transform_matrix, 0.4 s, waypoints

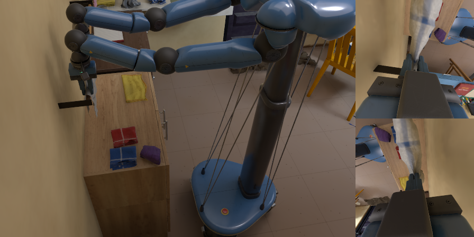R 736 -89 1300, 0 0 -100, 100 0 0, 2. L 735 78 1284, 0 0 -100, -100 0 0, 20. Base. Camera 568 1118 2124, -13 -70 -71, -98 17 1
right matrix: -0.004 1.000 -0.002 0.736 1.000 0.004 -0.003 -0.089 -0.003 -0.002 -1.000 1.300; gripper: 0.002
left matrix: 0.002 -1.000 0.002 0.735 -1.000 -0.002 0.001 0.078 -0.001 -0.002 -1.000 1.284; gripper: 0.020
base: 0.000 0.000 0.000

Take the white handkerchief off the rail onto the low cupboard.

right matrix: -0.005 1.000 -0.002 0.736 1.000 0.005 -0.003 -0.089 -0.003 -0.002 -1.000 1.300; gripper: 0.005
left matrix: 0.001 -1.000 0.006 0.736 -1.000 -0.001 0.001 0.078 -0.001 -0.006 -1.000 1.288; gripper: 0.017
